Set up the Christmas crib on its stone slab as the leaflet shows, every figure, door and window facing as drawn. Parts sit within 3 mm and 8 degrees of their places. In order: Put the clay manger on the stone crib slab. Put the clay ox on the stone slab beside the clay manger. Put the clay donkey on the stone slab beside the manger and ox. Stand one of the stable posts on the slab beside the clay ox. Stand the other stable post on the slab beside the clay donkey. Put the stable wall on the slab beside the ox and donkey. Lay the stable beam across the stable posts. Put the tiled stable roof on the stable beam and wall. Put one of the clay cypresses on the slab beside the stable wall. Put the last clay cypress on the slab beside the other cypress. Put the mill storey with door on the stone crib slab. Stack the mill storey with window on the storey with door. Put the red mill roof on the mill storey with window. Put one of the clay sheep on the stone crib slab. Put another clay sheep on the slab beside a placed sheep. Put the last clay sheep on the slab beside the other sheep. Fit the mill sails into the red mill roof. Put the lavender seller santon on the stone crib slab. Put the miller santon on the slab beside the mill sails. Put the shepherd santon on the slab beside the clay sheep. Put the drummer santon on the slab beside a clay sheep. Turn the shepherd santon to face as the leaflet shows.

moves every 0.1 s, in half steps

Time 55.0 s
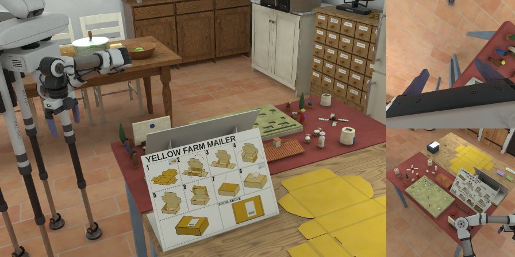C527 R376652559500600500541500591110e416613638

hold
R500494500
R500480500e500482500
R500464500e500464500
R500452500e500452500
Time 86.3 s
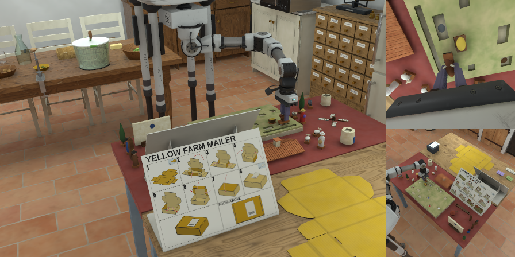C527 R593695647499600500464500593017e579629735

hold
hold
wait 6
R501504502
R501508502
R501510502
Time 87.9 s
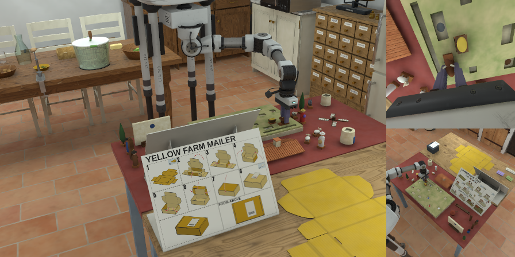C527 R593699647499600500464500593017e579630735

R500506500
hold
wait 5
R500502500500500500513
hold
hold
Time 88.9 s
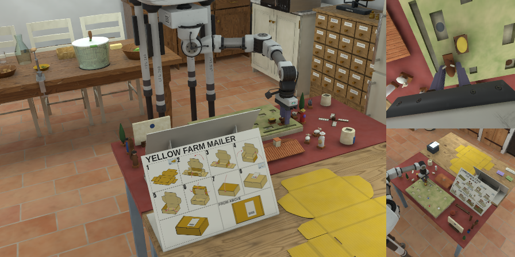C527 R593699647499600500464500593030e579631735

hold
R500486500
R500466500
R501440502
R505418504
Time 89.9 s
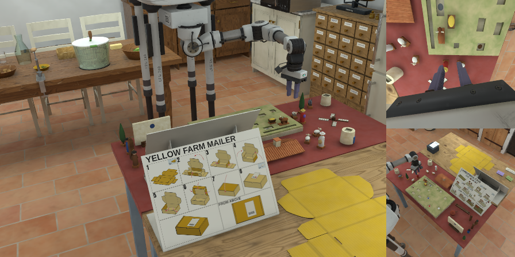C527 R605673662500600500437500578030e579617747

R570490592500438500500
R570498592500438500500
R570500592500436500500
R570504592502438499500
R571508594502444499500
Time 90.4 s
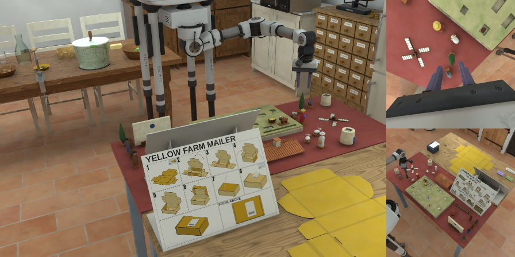C527 R623672686500600500405500531038e576616762

R567520591500452500500
R564536586500462500500
R554556571500476500500
R538572550
R522576529
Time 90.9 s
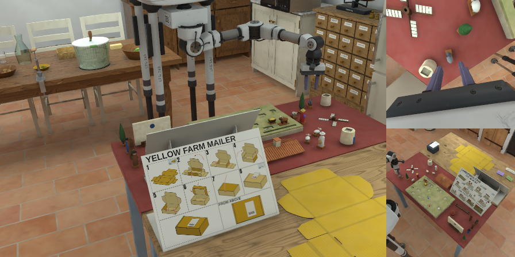C527 R637685704500600500400500508038e575622769

R509566513
R502544504
R500520500
hold
hold
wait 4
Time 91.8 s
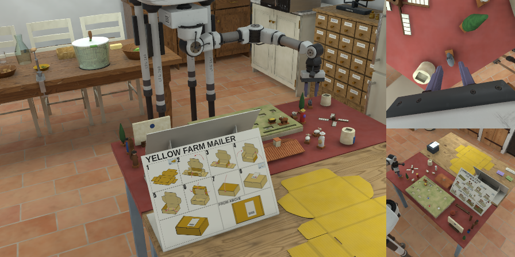C527 R638693705500600500400500508038e575626770

hold
hold
R500520500
R498540501e502526499
R498546501
R500538500
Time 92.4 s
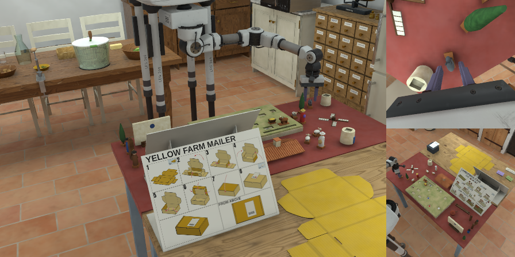C527 R638700705500600500400500508038e575630770

R500528500
R499524498
R500514500
hold
R501500502
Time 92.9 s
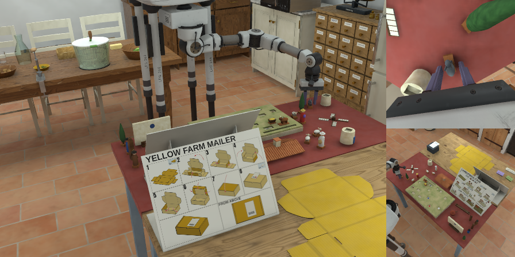C527 R638704705500600500400500508038e575633769

R500500500500500500462
hold
hold
hold
hold
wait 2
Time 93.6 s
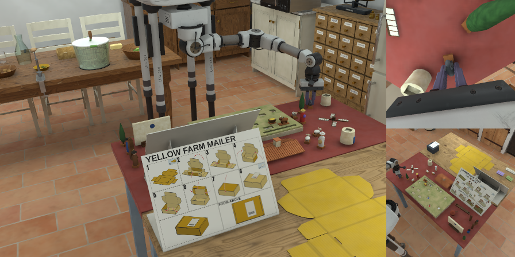C527 R638704705500600500400500508017e575633769

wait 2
R500494500
R500486500
R500476500
R500472500
R500482500
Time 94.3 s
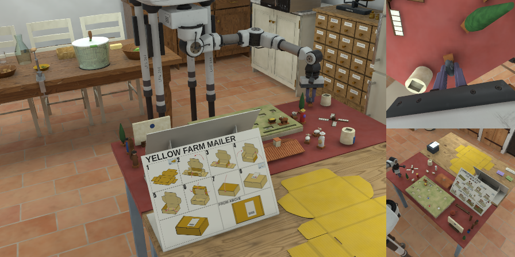C527 R638700705500600500400500508017e575631770

R500494500
hold
hold
R500478500
R500454500
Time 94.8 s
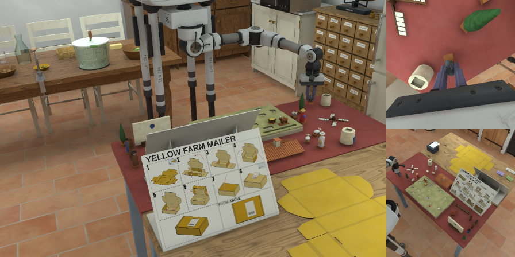C527 R638696705500600500400500508017e575630770

R501430502
R499416498500496500500
R492404486501480502500
R482402471501464502500
R468416449500450500500
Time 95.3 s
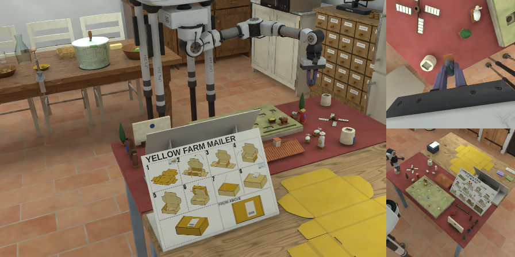C527 R635673701500600500400500490017e575618768

R456436431500440500500
R447458417500434500500
R443472410500428500500
R442482409500424500500
R443490410500422500500
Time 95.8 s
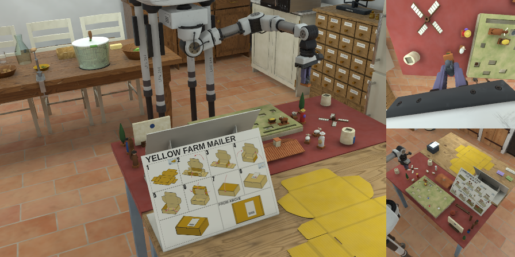C527 R621664679500600500426500433017e575609759

R444492412500422500500
R445494414500422500500
R441494411498422501500
R438494411497424499500e502488440
R437494412500426500500
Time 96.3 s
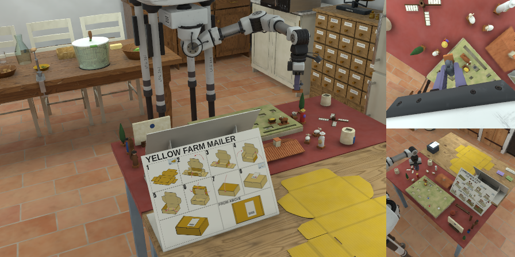C527 R605663656500600500486500401017e576605743

R433494413500430500500
R429496415500436500500
R423498424500444500500
R413504444498460501500
R408516468498474501500
